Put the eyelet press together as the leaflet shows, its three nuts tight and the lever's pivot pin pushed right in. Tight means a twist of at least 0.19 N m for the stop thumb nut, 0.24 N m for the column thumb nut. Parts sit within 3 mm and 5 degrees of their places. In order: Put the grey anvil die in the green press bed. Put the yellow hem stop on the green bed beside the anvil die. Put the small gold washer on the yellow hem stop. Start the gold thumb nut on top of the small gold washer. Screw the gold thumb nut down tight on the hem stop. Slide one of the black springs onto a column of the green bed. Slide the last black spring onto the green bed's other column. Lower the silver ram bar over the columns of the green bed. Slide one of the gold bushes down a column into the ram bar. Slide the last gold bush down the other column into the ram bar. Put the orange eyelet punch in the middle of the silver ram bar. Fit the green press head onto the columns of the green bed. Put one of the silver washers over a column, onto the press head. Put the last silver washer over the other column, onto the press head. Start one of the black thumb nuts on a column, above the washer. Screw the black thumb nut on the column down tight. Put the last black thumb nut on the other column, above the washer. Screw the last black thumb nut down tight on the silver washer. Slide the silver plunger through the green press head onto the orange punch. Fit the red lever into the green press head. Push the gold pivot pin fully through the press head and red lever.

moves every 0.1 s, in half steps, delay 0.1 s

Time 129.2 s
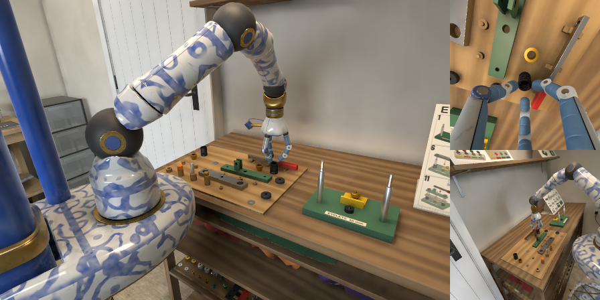C522 R538597463500600500572500569028t500478646i519511647m481511646e505493401

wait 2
Rt500496500i503502500m497502500
R500500500500498500500t500493500i506504500m494504500
Ri505503500
hold
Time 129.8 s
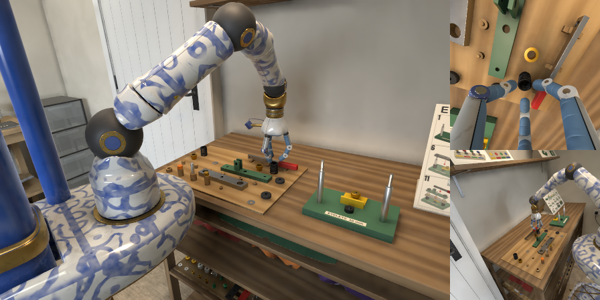C522 R538597463500600500572500569037t500473646i523513647m477513646e505493401

R500502500
R500512500
R500522500500498500500
R500524500
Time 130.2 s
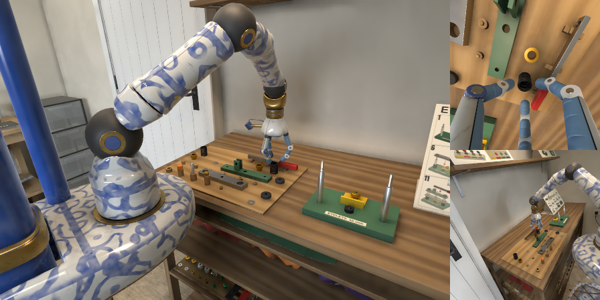C522 R538599463500600500572500570042t500471646i525514647m475515646e505494402

R500522500
R500514498
hold
hold
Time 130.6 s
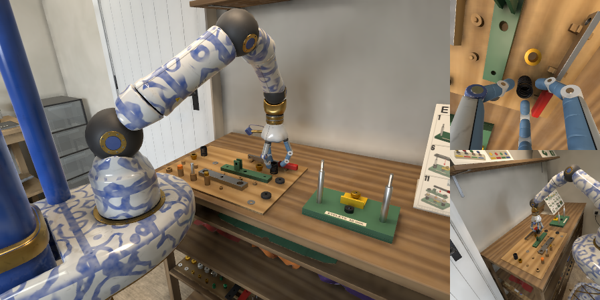C522 R538603463500600500571500570042t500471646i525514647m475515646e506495402

hold
Rt500502500i497498500m502498500
Rt500504500i496497500m504498500
Ri495497500m504498500
Rt500504500i495498500m504498500
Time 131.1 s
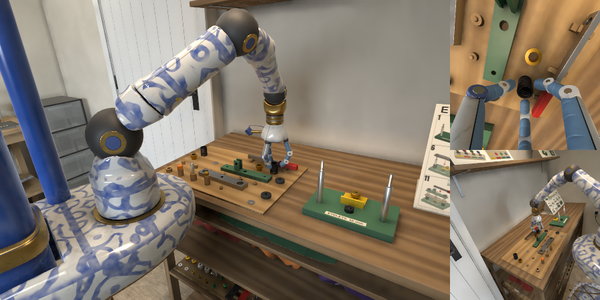C522 R538603463500600500571500570036t500474646i522512647m477513646e506495402

Rt500504500i495498500m504498500
Rt500504501i495497500m504498500
Rt500504501i498498500m504498500
Rt500499500i500500499m504497500
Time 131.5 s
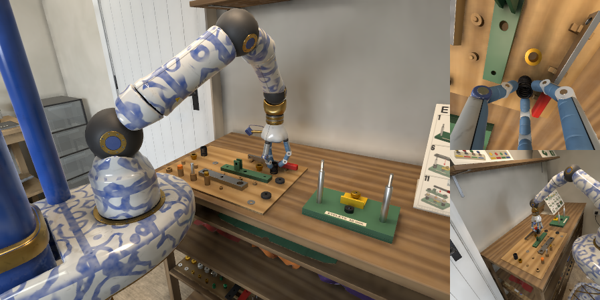C522 R538603463500600500571500570026t500479647i518510647m482511647e506495402

Rt500503498i495497497m503498498
Rt500507497i489494495m507495496
R500500500t500509496i488493495m508495495
Rt500508497i490494496
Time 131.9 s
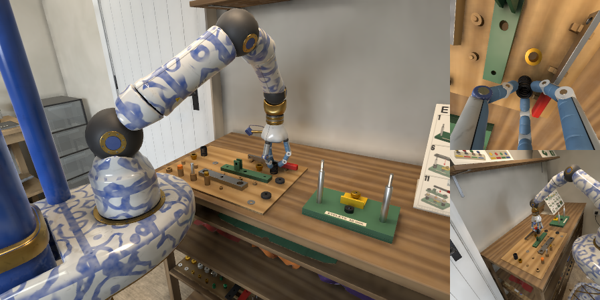C522 R538603463500600500571500570024t500479646i516510646m483510646e506495402

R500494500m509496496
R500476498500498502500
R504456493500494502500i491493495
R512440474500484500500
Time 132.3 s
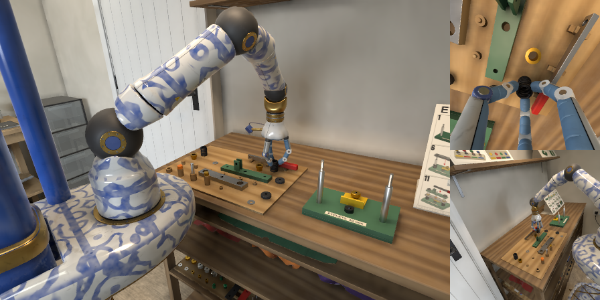C522 R538598462500600500570500572024t500479646i516510647m483510646e505493401

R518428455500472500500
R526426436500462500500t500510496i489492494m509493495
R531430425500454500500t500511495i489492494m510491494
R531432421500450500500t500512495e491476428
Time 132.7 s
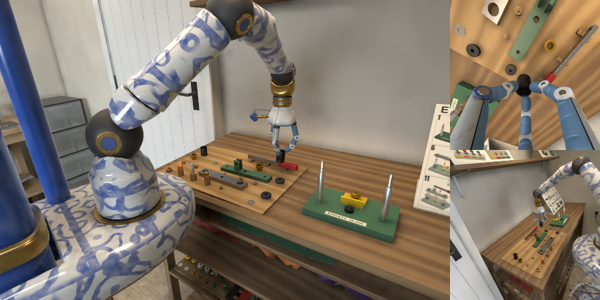C522 R544582449500600500548500588011t500485644i510506643m488507643e502485388

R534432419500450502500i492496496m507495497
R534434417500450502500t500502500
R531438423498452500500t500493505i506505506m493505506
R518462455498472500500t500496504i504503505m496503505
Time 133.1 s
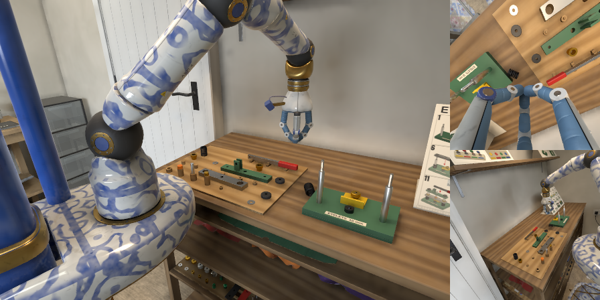C522 R550569434500600501516500599001t500489643i506503641m492503642e500481377

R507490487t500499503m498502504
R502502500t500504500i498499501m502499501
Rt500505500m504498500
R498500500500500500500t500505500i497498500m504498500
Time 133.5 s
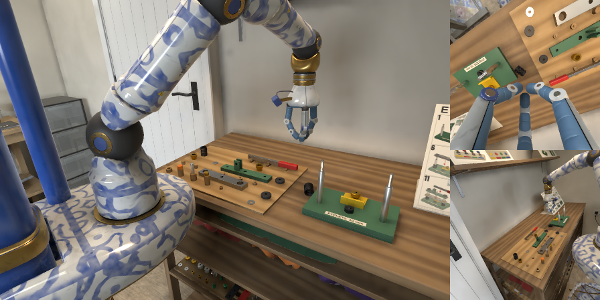C522 R552566430500600500509500600007t500488646i509505646m489506646e499480373

Rt500504500i496498500m504498500
R500500500t500498500i503502500m498501500
R502504500500512500500t500491500i508505500m493504500
R502508500500526500500t500486500i513507500m488507500
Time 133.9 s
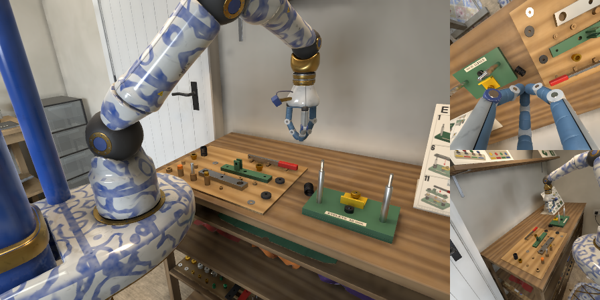C522 R552567430500600500512500599007t500488646i510506646m490506646e499480373

R503514503500542500500t500483500i515509500m485509500
R505518503500556500500t500486500i514508500m486508500
R506522501500566500500t500491500i509505500
R507524504500570500500
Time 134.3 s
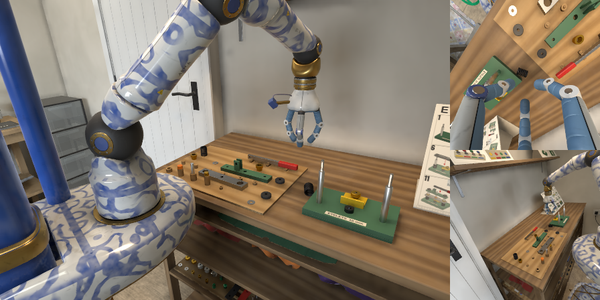C522 R553571430500600500550500587044t500470647i526515646m474515647e499480377

R507524504500574500500
R507526504500574500500e505504515
R506526501500574500500e505506513
R508524502500574500500
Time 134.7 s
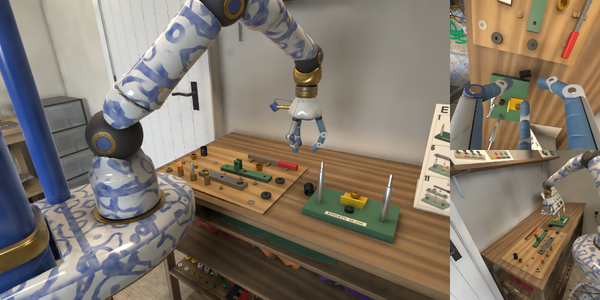C522 R554576431500600500585500553047t500468647i527516646m472516647e499481380

R505524503500574500500
R505524503500574500500
R505526503500574500500
R507526504500574500500
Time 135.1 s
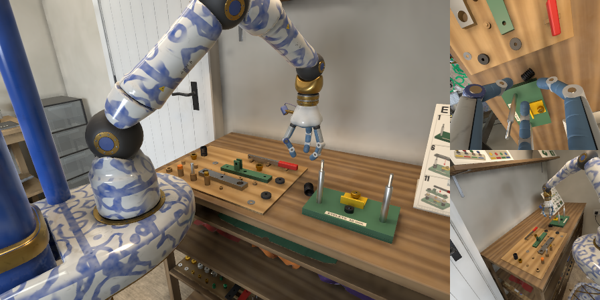C522 R556581432499600500600501498047t500468647i527516646m472516647e500482385

R507526504500574500500
R507524504500574498500e504508517
R505524503500574500500
R506524501500574500500
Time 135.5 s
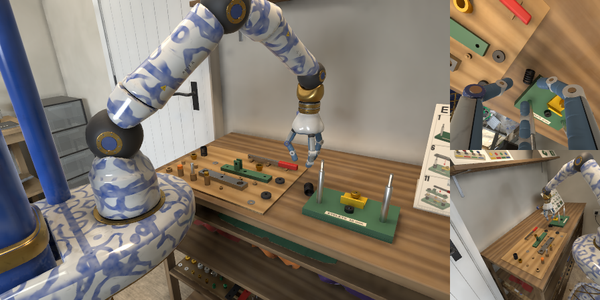C522 R557588433500600500579501439047t500468647i527516646m472516647e501484391

R505526503500574500500
R507526504500576500500
R507524504498574500500
R507524504498574500500
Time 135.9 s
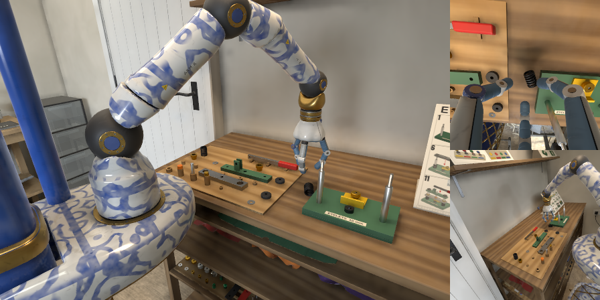C522 R559594433499600500533500406047t500468647i527516646m472516647e501487397

R505524503500570498500e504512519
R506522501500564498500
R504516501500550500500
R503512503500536500500
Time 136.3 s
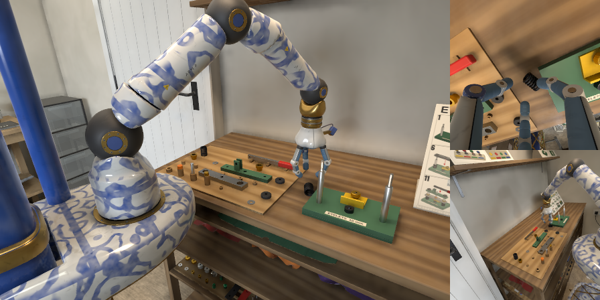C522 R560598434500600500490500401047t500468647i527516646m472516647e502489400

R502506502500520500500
R500502500
hold
R500500500500500500500
R500500500
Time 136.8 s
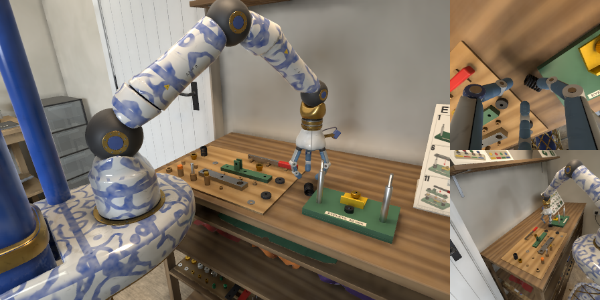C522 R560599434500600500477500403047t500468647i527516646m472516647e502490402

R500512500
R500526500500502500500
R498530502
R496528501
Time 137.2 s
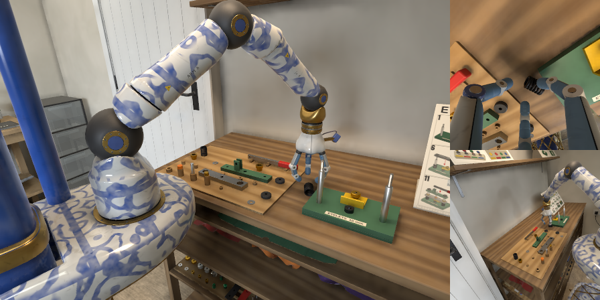C522 R560603434500600500476500403047t500468647i527516646m472516647e503491403

R496520501
R496510501
R494506501
R494506501
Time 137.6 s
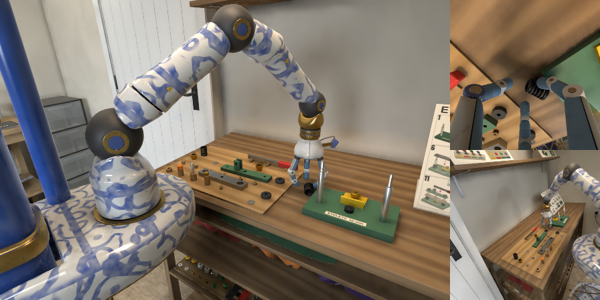C522 R559607435500600500476500403047t500468647i527516646m472516647e504493404

R494506501
R494508501
R493508503
R493508503
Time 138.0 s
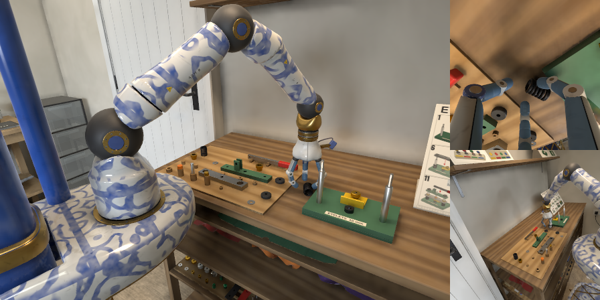C522 R558608435500600500476500403048t500468647i528515646m472516647e504493404

R498506502
hold
hold
Ri495498500m505498500
Ri496498501m504498501
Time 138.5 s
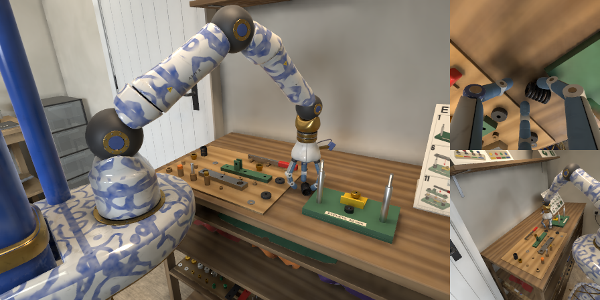C522 R558609435500600500476500403047t500468647i528516646m472516647e504493405

Ri496498501m504498501
Ri496498501m504498501
Ri496498501m504498501
Ri496498501m504498501
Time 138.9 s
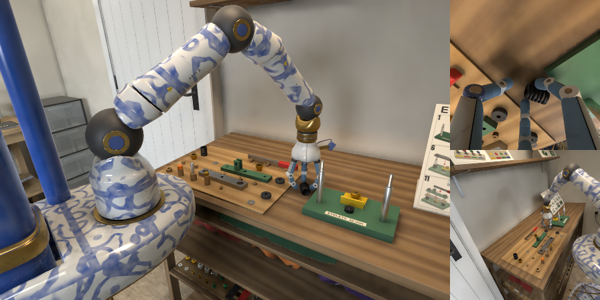C522 R558609435500600500476500403041t500468647i524513648m477513648e504493405

Ri496498501m504497501
Ri496498501m504497501
Ri496498501
Ri495498501m504498501
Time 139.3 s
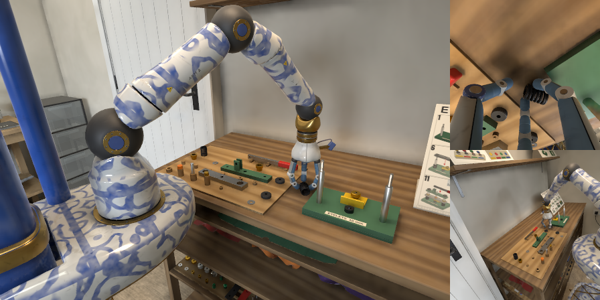C522 R558609435500600500476500403037t500468647i521512650m480511650e504493405

Rm505498500
Ri493498499m507498499
R500500500
R500490500
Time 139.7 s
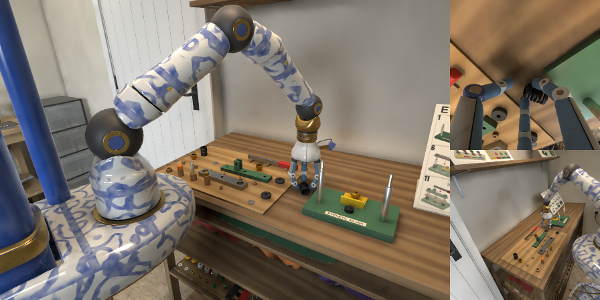C522 R558609435500600500476500403035t500469647i520511651m480510651e504493405

R500478500
R500468500
R500462500
R498466500
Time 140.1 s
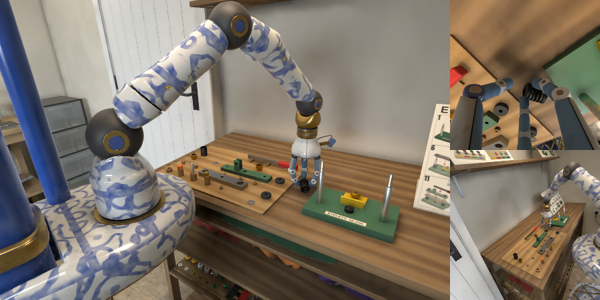C522 R558604435500600500476500403035t500469647i521511652m480510651e501490404

R500474500
R500486500
hold
hold
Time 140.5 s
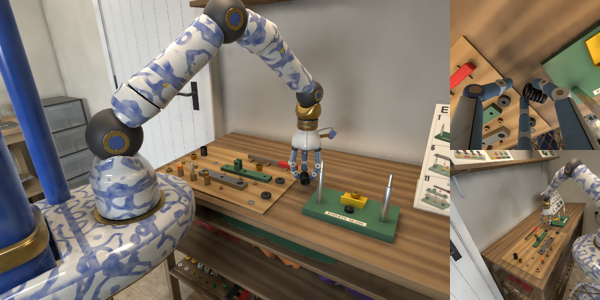C522 R557599435500600500476500403035t500469647i521511652m480510651e500488403

hold
R502498500499508494500
R503498503501516486500
R503496505502522480500e477478509
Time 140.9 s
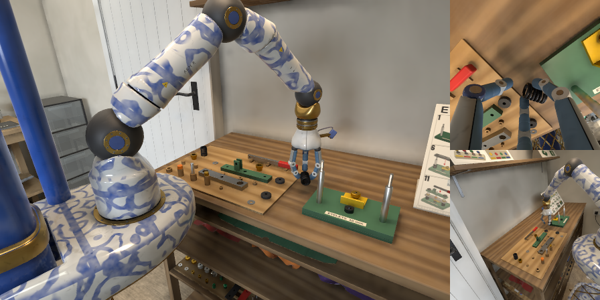C522 R558599435503600500472501404035t500469647i521511652m480510651e499488404

R503496505504528474500
R505498507506534471500
R505500507507536467500e448484552
R507498508510536465500e440492569
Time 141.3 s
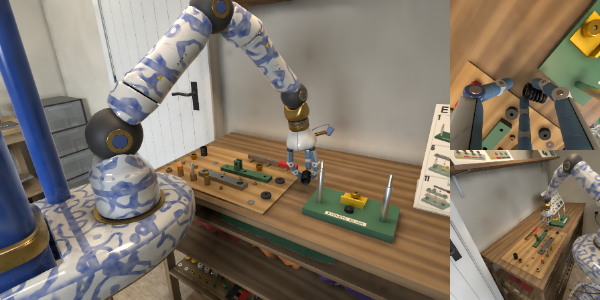C522 R560599437523597501452512413035t500468647i521511652m480510651e493483408

R507496508512534466500e437500572
R507498508513534466500e439508573
R507498508515534467500e441518573
R507498508518532465500
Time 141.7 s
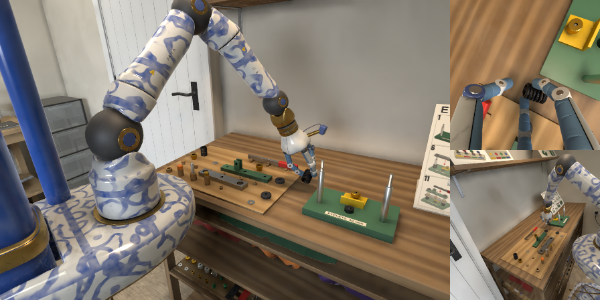C522 R562598438547588502437535430035t500468647i520511652m480510651e481482422

R509498508520532465500
R509498506522530466500e467526548
R507500508524528464500e483522531
R507500506526526465500e501518516
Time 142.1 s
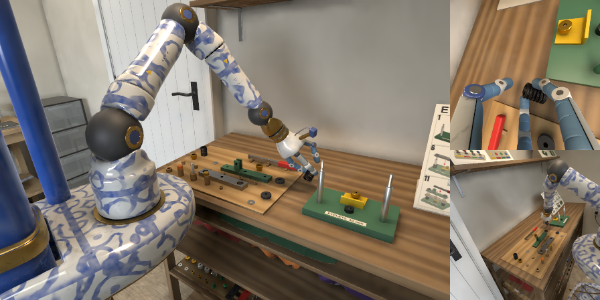C522 R564597440570571502437564457035t500468647i520511652m480510651e471488435

R507500506528524465500e517518506
R507500506530524466500e531518499
R509502506530522468500e550520484
R509506506527516471500e575522465
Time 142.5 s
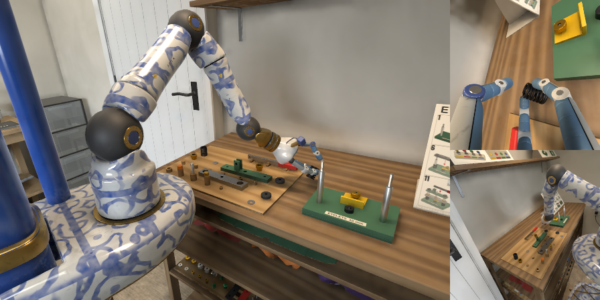C522 R566597442586551501450585484035t500468647i520511652m480510651e478492434

R507510506526512473500e590528452
R505518503518508481500e579534458
R503524503510504490500e555534473
R502518500e529522488
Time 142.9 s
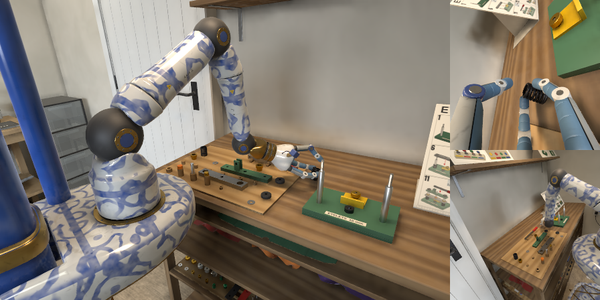C522 R568600443592539501461592499035t500468647i520511652m480510651e491497427

hold
hold
hold
R500500500
R500502500
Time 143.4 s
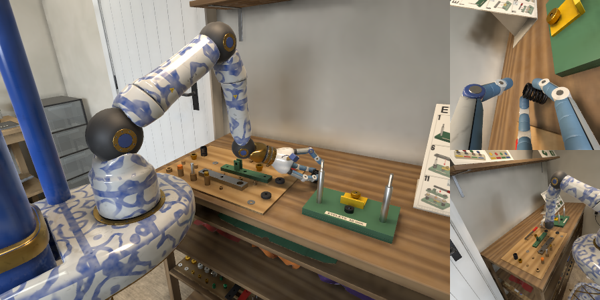C522 R568601443593538501462593500035t500468647i520511652m480510651e495499426

R500506500e512506492
R500508500e517510487
R500508500e517510489
R500508502e515510489
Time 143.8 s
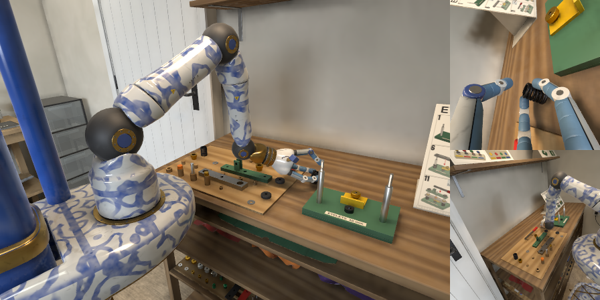C522 R568603443593538501462593500035t500468647i520511652m480510651e497501424

R500508502e515510489
R500510500e514510491
R500496500e495496503
R500494500
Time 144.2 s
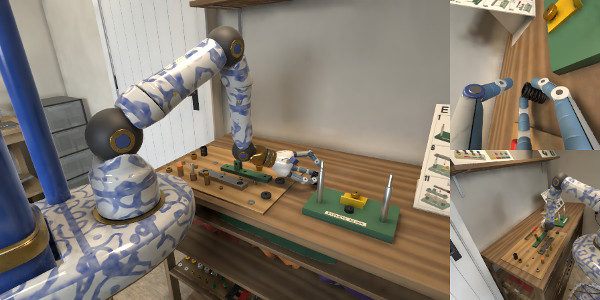C522 R568604443593537501463593500034t500468647i521508651m481508651e500502422

hold
hold
hold
hold
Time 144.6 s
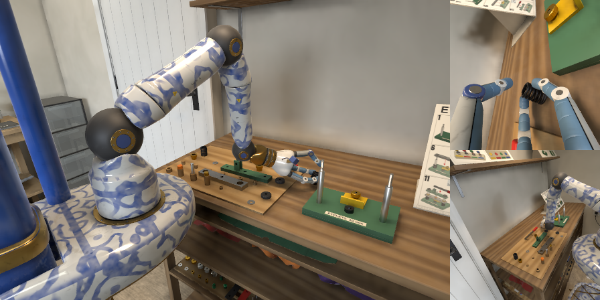C522 R568604443593538501462593500035t500468647i520510651m480509651e499502423

R498502500
R496504499e510504492
R494502501e513504486
R492502500e511504488
R492502500e511504488
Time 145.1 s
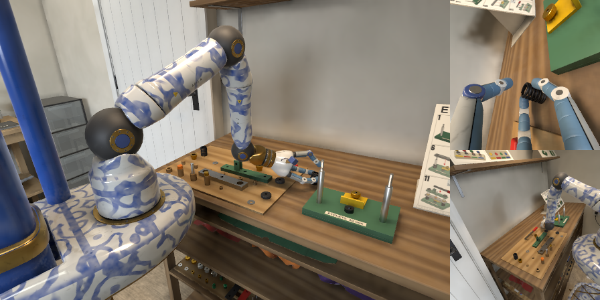C522 R567604443593538501462593500035t500468647i520510651m480509651e500502421

R492502500e510504490
hold
hold
hold
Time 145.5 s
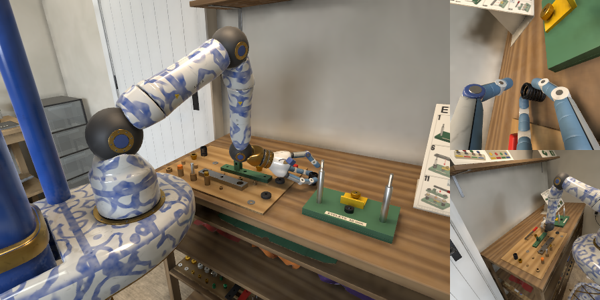C522 R565604443593538501462593500035t500468647i520510651m480509651e502503420

Ri497500499m503500499
Ri499500500m501500500e506502491
Rt500499500i501500500m499501500
Rt500498500i501501500m498501500
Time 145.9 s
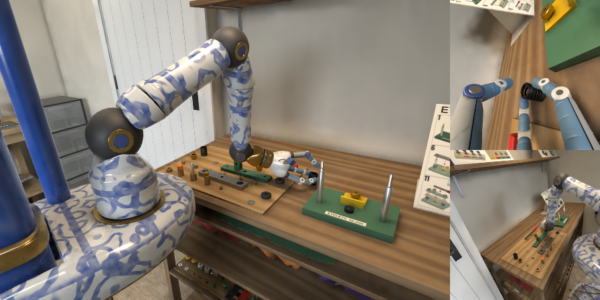C522 R565605443593538501462593499035t500468647i521510652m480509651e503503419

Rt500497500i502502500m498502500
Rt500496500i502502499m498502499
Rt500492500i506504497m494505497
Rt500489500i511507496m489508496
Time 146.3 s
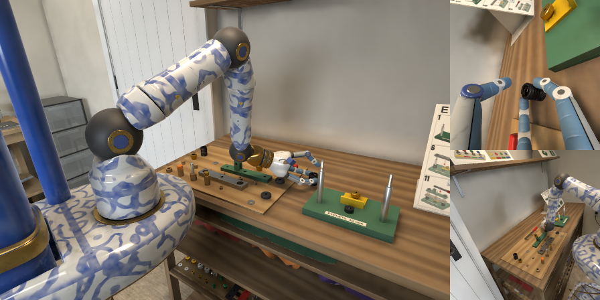C522 R566604443593538501462593499041t500465647i523511651m478511651e503503418

Rt500493500i509506497m491507497
Rt500498500i504504498m495504498
Rt500503500e506502493
Rt500504500
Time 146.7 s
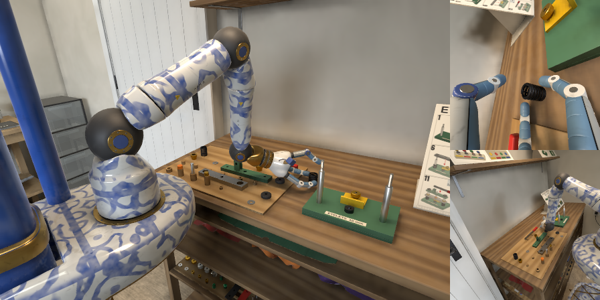C522 R566604443593538502462593500061t500456647i531518647m469518647e503503418

Rt500504500m501500500e511504486
Rt500504500i499500500
R496490499t500505500e511496480
R490474500t500504500e503482476
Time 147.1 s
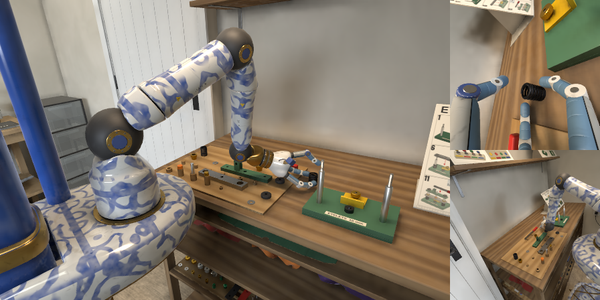C522 R566605443593538501462593500058t500461647i531518647m469518647e505504416

R488464497500500508500
R490460498501500525500
R497464497500500539500
R505474497498500547500
